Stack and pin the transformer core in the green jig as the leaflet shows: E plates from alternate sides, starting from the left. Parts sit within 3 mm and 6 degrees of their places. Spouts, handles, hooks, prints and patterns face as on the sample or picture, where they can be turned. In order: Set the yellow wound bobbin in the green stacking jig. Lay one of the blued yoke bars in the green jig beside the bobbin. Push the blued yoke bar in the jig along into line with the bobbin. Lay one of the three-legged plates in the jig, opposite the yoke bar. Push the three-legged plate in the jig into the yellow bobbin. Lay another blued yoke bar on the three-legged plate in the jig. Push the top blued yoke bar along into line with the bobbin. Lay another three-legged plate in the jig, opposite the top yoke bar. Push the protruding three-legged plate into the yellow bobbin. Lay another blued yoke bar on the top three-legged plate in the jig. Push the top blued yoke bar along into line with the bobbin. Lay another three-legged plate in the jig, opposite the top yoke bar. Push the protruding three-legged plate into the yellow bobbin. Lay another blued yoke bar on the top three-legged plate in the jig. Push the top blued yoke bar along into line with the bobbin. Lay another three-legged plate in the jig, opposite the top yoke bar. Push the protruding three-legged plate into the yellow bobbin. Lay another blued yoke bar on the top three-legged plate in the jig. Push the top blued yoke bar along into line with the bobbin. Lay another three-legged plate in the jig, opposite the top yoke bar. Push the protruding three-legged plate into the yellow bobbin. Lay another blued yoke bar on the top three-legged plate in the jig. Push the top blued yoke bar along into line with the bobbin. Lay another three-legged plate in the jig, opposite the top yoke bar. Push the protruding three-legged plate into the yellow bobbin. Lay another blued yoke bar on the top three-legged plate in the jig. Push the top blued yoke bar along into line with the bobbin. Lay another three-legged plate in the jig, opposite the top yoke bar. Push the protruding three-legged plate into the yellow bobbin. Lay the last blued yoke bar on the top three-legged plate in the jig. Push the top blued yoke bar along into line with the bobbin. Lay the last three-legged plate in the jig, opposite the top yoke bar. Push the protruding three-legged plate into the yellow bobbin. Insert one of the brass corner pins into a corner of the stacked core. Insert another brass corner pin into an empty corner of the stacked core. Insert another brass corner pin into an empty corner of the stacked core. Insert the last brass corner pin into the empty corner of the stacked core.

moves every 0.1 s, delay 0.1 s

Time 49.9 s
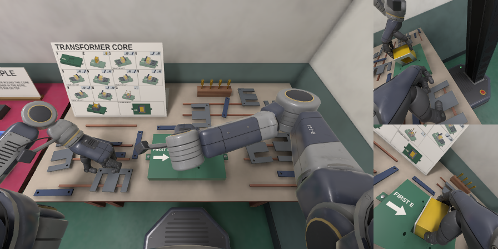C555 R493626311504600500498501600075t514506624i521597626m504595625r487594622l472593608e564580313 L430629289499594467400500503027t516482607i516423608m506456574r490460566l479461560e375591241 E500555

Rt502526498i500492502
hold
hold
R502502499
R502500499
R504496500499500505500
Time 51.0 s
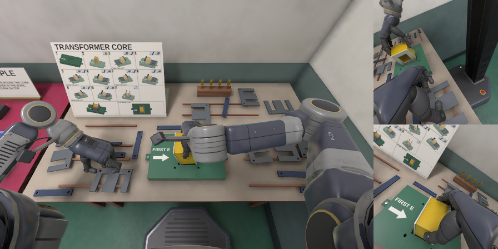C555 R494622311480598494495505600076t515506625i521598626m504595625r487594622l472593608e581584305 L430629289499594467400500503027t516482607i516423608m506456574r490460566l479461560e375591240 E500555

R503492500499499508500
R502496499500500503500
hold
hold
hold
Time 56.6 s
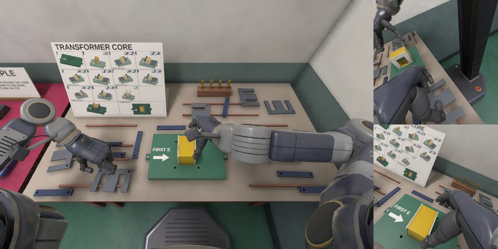C555 R506614312467594500493498600095t515492624i521602625m504602625r487602622l473598606e602583289 L425629288494595469402500519027t516482607i516423608m506456574r490460566l479461560e372583243 E500555

R553499505500502491500 L480502494501519500500e492470511
R554502504500502491500 L480503494501519500500e495475512
R554503504500502490500 L480504494502519500500e496477509
R553504505500502490500 L480504494502519499500e497475509
R553505505500502491500 L480505494501519499500e498478509
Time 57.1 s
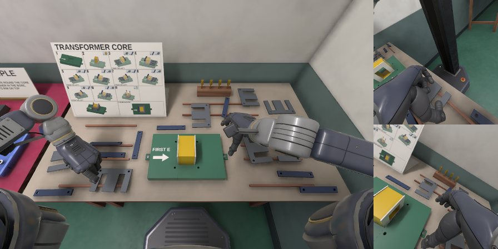C555 R535615315484599501496499600095t515492624i521602625m504602625r487602622l473598605e619573262 L413631286485596476415500553027t516482607i516423608m506456574r490460566l479461560e368568248 E500555

R553506505500502491500 L480505494501519499500e499478509
R549507505500502491500 L480505494502519499500e500479508
R543508504500502492500 L479505494502519499500e499484504
R533510503500502494500 L479506494502519499500e500489502
R523509502500501496500 L479506494501519499500e501484505
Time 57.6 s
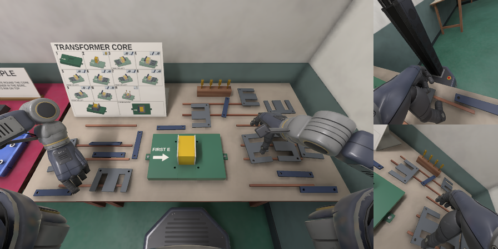C555 R560620317498600500500500600095t515492624i521602625m504602625r487602622l473598605e623567240 L401634283480597485439500579027t516482607i516423608m506456574r490460566l479461560e368559251 E500555

R511505500 L479506494501519499500e501485504
R504502499500500499500 L479507494501519499500e500492499
R500500499 L479507494501519499500e500495498
L479508494501519499500
L479508494501519499500
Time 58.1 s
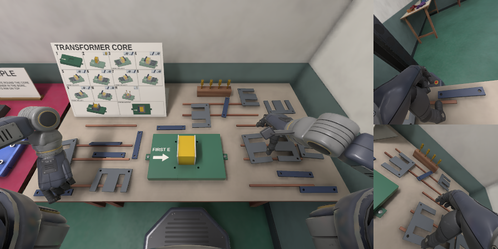C555 R563622318500600500500500600095t515492624i521602625m504602625r487602622l473598605e623567238 L389638281478597494471499596028t516483607i516423608m506456574r490460566l479461560e368554250 E500555

L479509494501519499500
L481511495500517499500
L485511495500514499500
L491507497500508499500
hold
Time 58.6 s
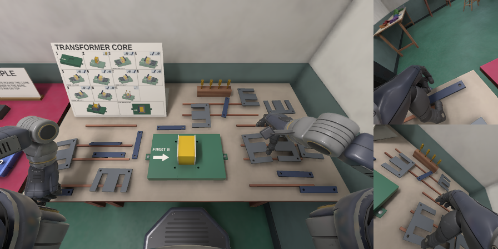C555 R563622318500600500500500600095t515492624i521602625m504602625r487602622l473598605e623567238 L381643279480598501498499600028t516483607i516423608m506456574r490460566l479461560e368554248 E500555

hold
hold
L501509499501500501500
L500518499
L500520499501499501500
L500515500
